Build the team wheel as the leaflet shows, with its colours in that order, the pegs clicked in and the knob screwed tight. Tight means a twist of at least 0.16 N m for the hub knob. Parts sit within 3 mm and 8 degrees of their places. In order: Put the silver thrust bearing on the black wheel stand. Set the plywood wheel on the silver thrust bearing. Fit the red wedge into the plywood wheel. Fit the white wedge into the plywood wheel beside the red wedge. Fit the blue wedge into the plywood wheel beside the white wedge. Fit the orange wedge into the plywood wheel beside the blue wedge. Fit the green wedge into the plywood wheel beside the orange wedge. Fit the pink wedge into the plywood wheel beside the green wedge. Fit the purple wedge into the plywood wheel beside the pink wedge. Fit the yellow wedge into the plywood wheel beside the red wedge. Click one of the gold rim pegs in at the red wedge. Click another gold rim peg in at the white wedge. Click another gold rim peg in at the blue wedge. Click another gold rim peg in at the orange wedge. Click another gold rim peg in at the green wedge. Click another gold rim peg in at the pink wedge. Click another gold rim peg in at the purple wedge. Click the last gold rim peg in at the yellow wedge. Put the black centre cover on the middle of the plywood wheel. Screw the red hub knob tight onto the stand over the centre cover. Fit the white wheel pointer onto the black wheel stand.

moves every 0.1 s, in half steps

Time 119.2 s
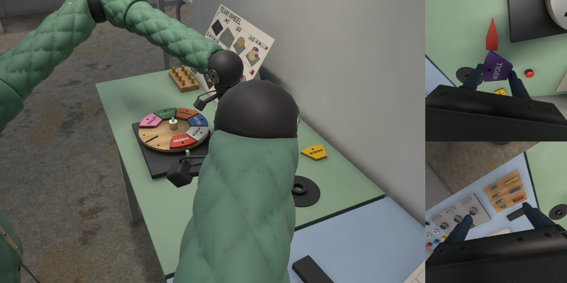C537 R511607330500600500485500599110e477583213 L515650455521598498512499599056e410579533

L360500542500574503500e380550569
L362500546500572503500e377552560
L362500549500570503500e370556555
L363500551499568502500e368558545
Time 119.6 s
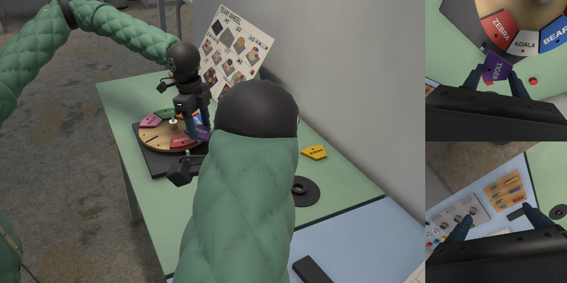C537 R511607330500600500485500599110e477583213 L487650464517598489559499581056e382589546

L363502554500566503500
L366504557500562503500
L373508554500556503500
L384512550500548503500
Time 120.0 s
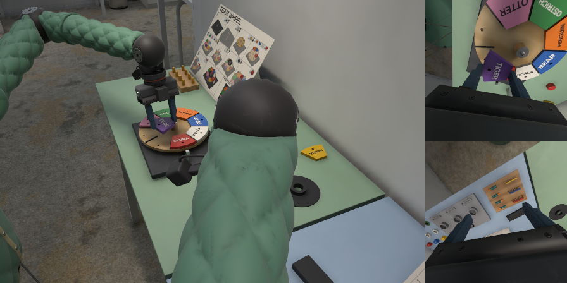C537 R511607330500600500485500599110e478583213 L461652475511598483587499550056e352604553

L407518540500536503500
L431524528500522503500
L459522517500512503500
L481514505
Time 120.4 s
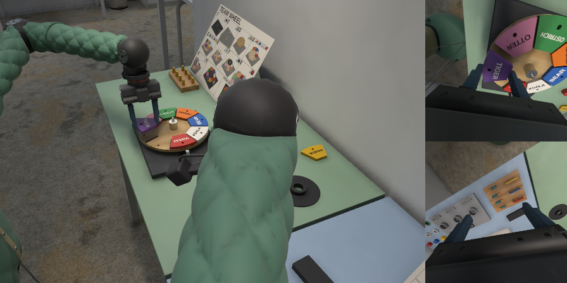C537 R511607330500600500485500599110e478583213 L449656481507598481593500536056e336613553

L494506501
hold
hold
hold
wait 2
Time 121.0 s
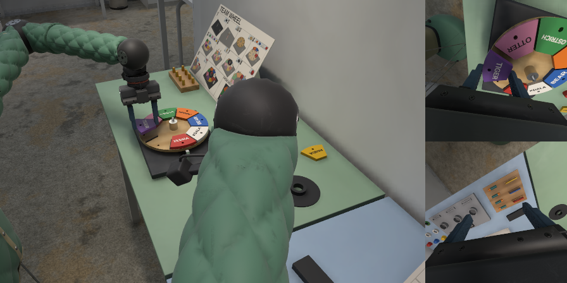C537 R511607331500600500485500599110e478583213 L448657481507598481593500537056e335614553

L500496493
hold
hold
L500496497
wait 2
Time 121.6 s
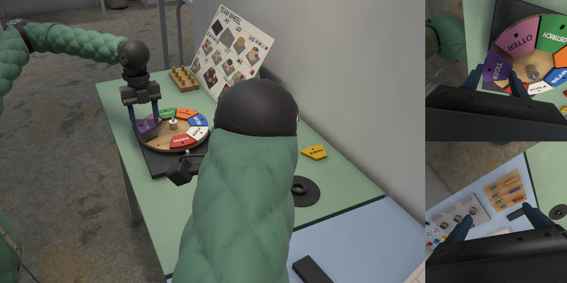C537 R511607331500600500485500599110e478583213 L449657480507598481593500537056e336613553

L498508499
L498518499
L498522499
L498520499
